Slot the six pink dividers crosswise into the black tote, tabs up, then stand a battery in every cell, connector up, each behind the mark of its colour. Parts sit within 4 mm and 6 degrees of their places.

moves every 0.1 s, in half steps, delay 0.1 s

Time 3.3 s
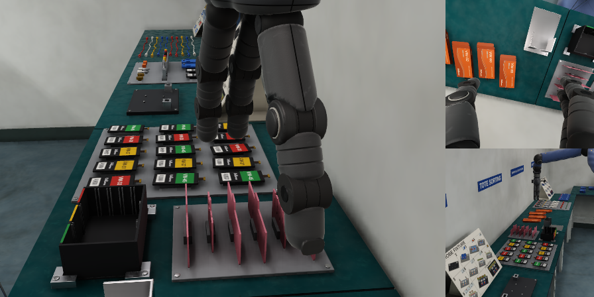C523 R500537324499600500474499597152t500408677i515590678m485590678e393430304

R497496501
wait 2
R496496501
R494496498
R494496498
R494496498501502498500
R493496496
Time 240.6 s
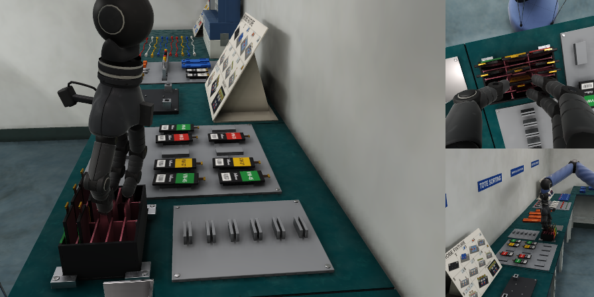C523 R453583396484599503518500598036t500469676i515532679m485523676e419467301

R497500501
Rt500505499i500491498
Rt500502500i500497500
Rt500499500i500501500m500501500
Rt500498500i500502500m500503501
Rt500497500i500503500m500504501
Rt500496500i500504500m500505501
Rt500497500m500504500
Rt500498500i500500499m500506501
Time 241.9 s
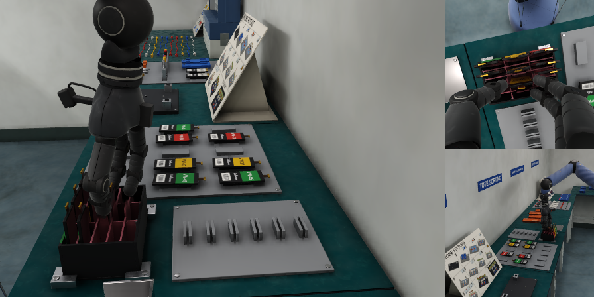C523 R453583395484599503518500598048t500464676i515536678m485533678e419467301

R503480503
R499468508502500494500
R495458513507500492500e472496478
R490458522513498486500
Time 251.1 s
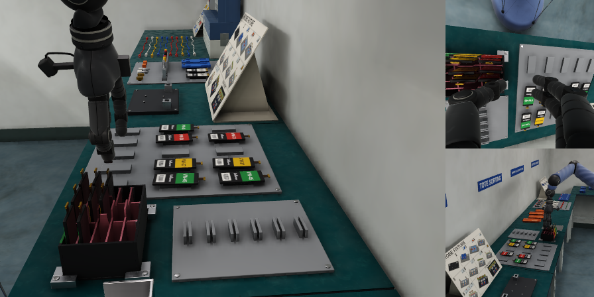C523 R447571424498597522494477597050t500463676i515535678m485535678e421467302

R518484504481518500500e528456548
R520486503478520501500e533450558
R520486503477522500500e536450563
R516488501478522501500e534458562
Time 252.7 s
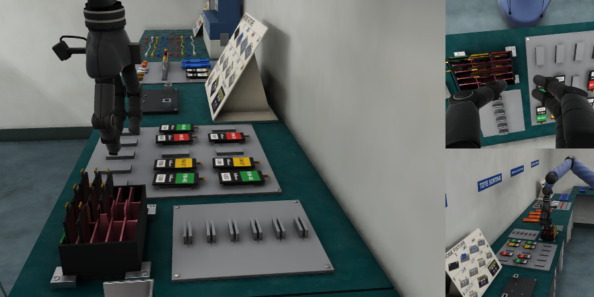C523 R451569420500599510506490599049t500464676i515535678m485535678e426458311

R482514466520480498500t500499500i500501500m500500501
R487518477515484499500i500501500m500499500
R492524487508490501500t500499500
R495526496
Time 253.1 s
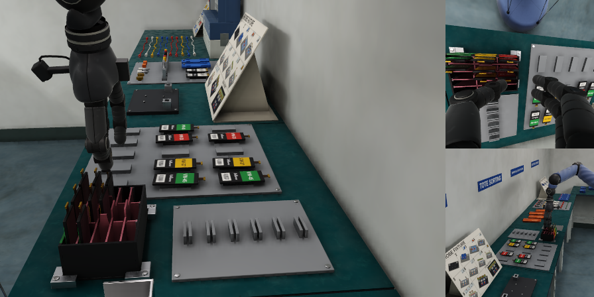C523 R448573413498597523492476597049t500463677i515535678m485535678e413473294

R497518501
R499508504m500501500
R497502501
hold
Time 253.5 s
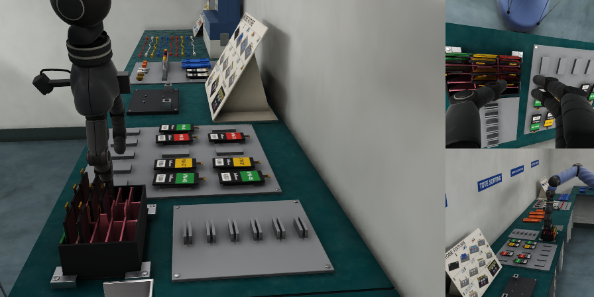C523 R447576413497597524491476597048t500464676i515535678m485535678e413476293

hold
hold
R499500504
R498500506e496500494
Re495498496
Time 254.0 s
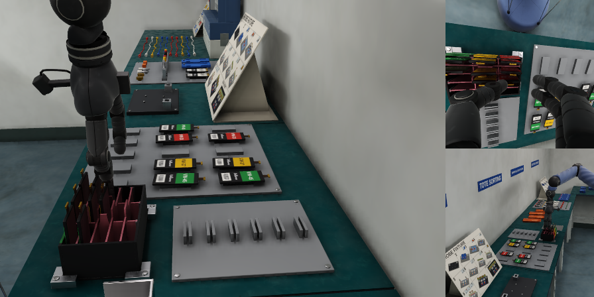C523 R448576413497597523491476597048t500464676i515535678m485535678e413476293

R496500505
R496500505t500498501
R498498506
hold
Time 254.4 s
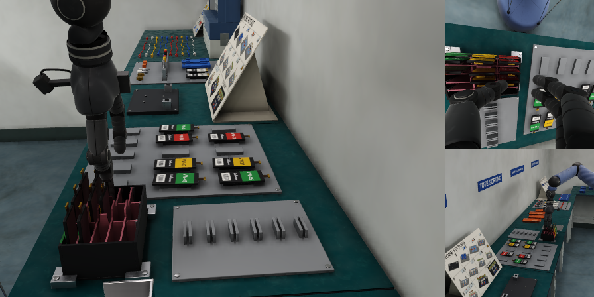C523 R447576414497597523491477597048t500464676i515535678m485535678e414474294

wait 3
R497498501
hold
R497494503t500499500
R497488503
R497476501
R497468501500502500500i500501500m500501500
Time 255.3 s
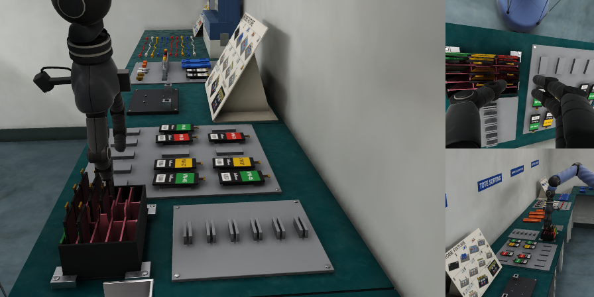C523 R447575414497597524491476597050t500462677i515535678m485535678e413473294

R502470511494508500500
R509478524487514500500
R515482537481518500500
R516486539478520501500
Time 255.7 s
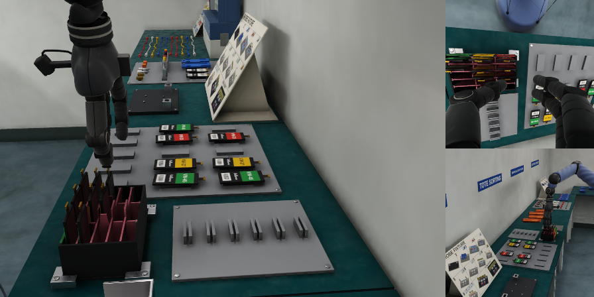C523 R449570417499598518499482598051t500462677i515536678m485536678e420465303

R517488537478522501500e558436591
R514488532479522499500
R507490522485514499500
hold
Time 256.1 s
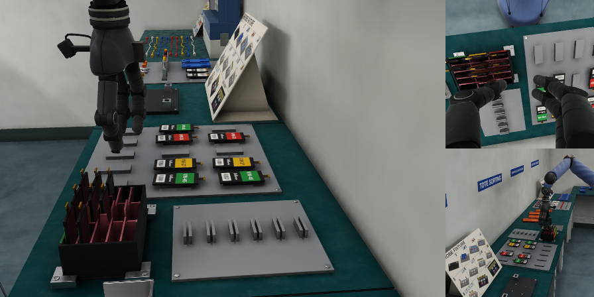C523 R453568423500600504513496599051t500462677i515536678m485536678e429454317

hold
hold
hold
hold
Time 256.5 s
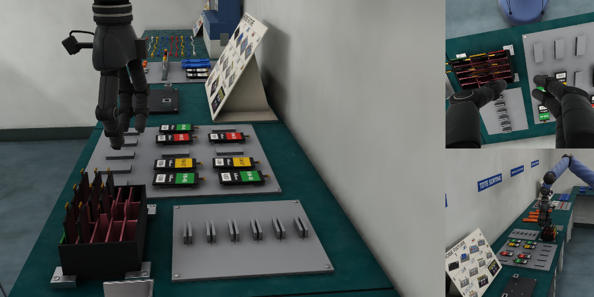C523 R453568424500600502515498599051t500462677i515536678m485536678e431453321

hold
hold
hold
hold
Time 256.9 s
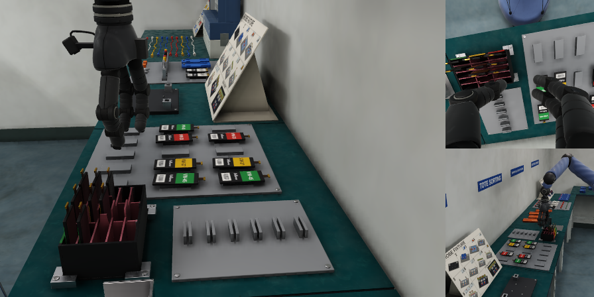C523 R453568424500600502514498599051t500462677i515536678m485536678e431453321

R505510540500498500500
R511522580500496500500
R515526604500494500500e560492597
R516522609500492500500e556492602
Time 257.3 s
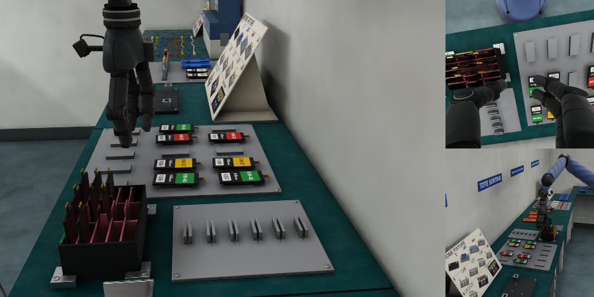C523 R456572437499600501512499599051t500462677i515536678m485536678e440451335

R514520608503492499500e552498602
R514522608503494499500e550506602
R516522609503494499500e546510602
R515522611503492499500e541512603
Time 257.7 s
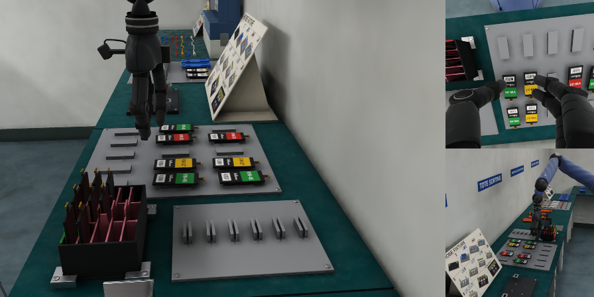C523 R459576457499600501508499600051t500462677i515536678m485536678e449450352

R515520611503492499500
R516522609501492498500
R516522609501494498500e528518605
R516520609503494499500e520514602
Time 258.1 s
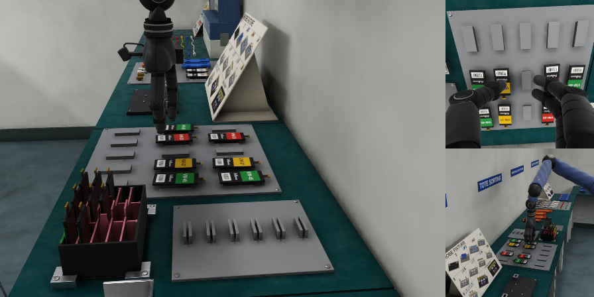C523 R464582483499600501502499600051t500462677i515536678m485536678e459453382

R516520609503492497500
R516520609501492496500
R516522609501494498500
R514522606503494499500e506526599
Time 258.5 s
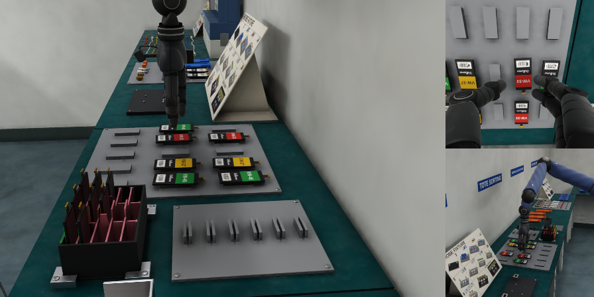C523 R468587506499600501496499600051t500462677i515536678m485536678e462457405

R512518595503494499500e502522587
R510514577501494498500e500518570
R506506544
R501500515
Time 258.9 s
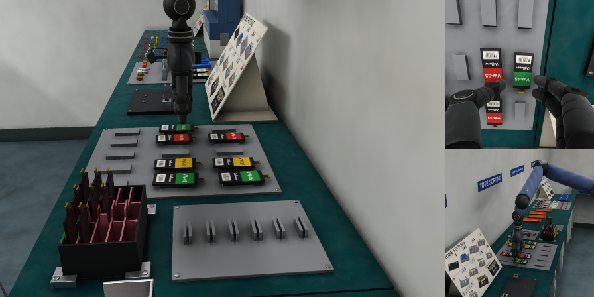C523 R471591521499600501493499600051t500462677i515536678m485536678e462460421

R497498501503500499500
hold
R497498501
hold
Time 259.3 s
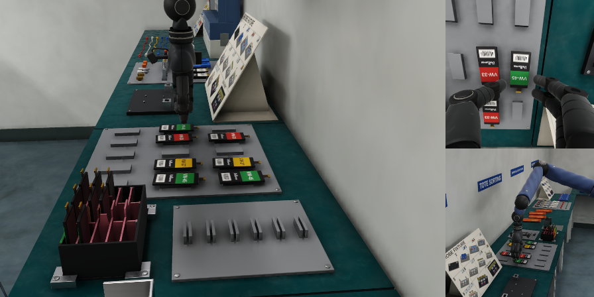C523 R471591522499600502493498600051t500462677i515536678m485536678e462460420

hold
hold
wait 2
R497516501
R497534501
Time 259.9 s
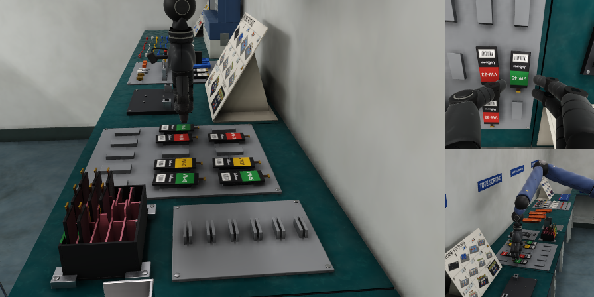C523 R471592522500600502493498600051t500462677i515536678m485536678e463461420

R497544501500502500500
R499538502
R498524499
R498510499
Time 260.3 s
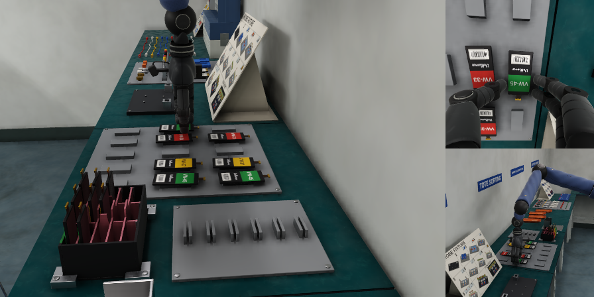C523 R471600522499600502494498600051t500462677i515536678m485536678e464466421

hold
hold
Rt500505500i500496500m500496500
Rt500507500i500494500m500494500
Rt500504499i500497499m500498499
